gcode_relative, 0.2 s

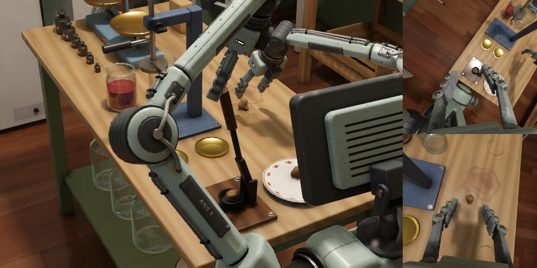R 805 -194 883, 50 0 -86, 0 -100 0, 60. L 435 122 1174, 38 15 -92, 71 -68 18, 60. Camera -535 687 1797, 73 -40 -55, -47 -88 0

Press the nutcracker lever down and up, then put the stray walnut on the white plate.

T1 G91 G1 X8.6 Y-0.3 Z-16.8
